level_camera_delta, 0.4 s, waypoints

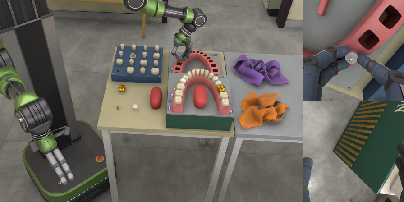R -289 940 610, 33 85 -41, 53 -53 -67, 126, tips 0 -75 146, 12 74 147, -12 74 147. L 164 1095 1410, 1 100 0, -94 1 -35, 10, tips 0 13 145, 12 -15 146, -12 -13 146. Base. Camera 1153, 1 71 70, 100 -1 0

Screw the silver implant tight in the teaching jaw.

R500500500500500500500 L502500501501613500490t500482491i500515494m500512495 B500500499
